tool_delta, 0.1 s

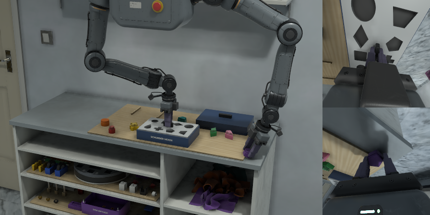R 403 897 1884, -35 93 13, 29 24 -92, 40. L 41 849 2094, 0 100 0, -38 0 -93, 12. Base. Camera 928, 0 34 94, 100 -1 0

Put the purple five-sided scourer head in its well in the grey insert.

R500500500500500500490 L500500501500500500512
